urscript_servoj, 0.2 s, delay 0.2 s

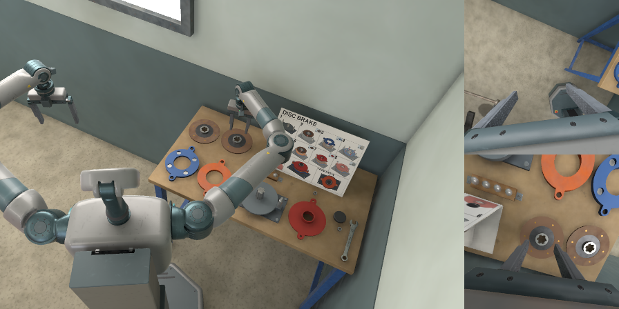R joints 95 53 -95 76 -86 90 -137, 679 -462 104, -1 0 -100, 35 94 0, 66. L joints 119 50 -103 97 -71 97 -133, 595 323 269, 0 0 -100, 0 -100 0, 128. Torso joints 665. Base. Camera -464 -218 1442, 59 -12 -80, -8 -99 8
servoj([1.6650, 0.9264, -1.6626, 1.3265, -1.5082, 1.5688, -2.3912]) # right
rq_move(123) # right
servoj([2.0725, 0.8653, -1.7975, 1.6950, -1.2340, 1.6883, -2.3274]) # left
rq_move(0) # left
set_torso([0.665])
set_base([0.000, 0.000, 0.0000])

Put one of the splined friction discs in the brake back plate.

servoj([1.6306, 0.9251, -1.6675, 1.3175, -1.5278, 1.5266, -2.3956]) # right
set_base([0.000, 0.000, 0.0004])
